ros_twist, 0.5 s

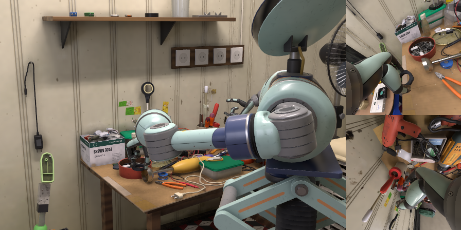R 310 -871 213, 99 -7 12, 13 12 -98, 31, tips 15 15 124, 15 78 126, 6 43 74, -10 40 66. L 569 -226 110, -2 -4 -100, -90 45 0, 29, tips 15 -17 124, 15 -77 125, 6 -44 63, -10 -42 56. Camera 104 1147 651, 23 -94 -23, -97 -24 0

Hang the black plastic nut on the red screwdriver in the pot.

right_twist: {linear: {x: 0.062, y: 0.175, z: 0.058}, angular: {x: -0.12, y: 0.07, z: 0.44}}
right_gripper: {position: 0.031}
right_thumb: {thumb_x: 0.000, thumb_y: 0.000, thumb_z: 0.000}
right_index: {index_x: 0.000, index_y: 0.000, index_z: 0.000}
right_middle: {middle_x: 0.000, middle_y: 0.000, middle_z: 0.000}
right_ring: {ring_x: 0.000, ring_y: 0.000, ring_z: 0.000}
left_twist: {linear: {x: 0.006, y: 0.021, z: 0.225}, angular: {x: -0.13, y: 0.09, z: 0.19}}
left_gripper: {position: 0.013}
left_thumb: {thumb_x: 0.000, thumb_y: 0.000, thumb_z: 0.000}
left_index: {index_x: 0.000, index_y: 0.000, index_z: 0.000}
left_middle: {middle_x: 0.000, middle_y: 0.000, middle_z: 0.000}
left_ring: {ring_x: 0.000, ring_y: 0.000, ring_z: 0.000}
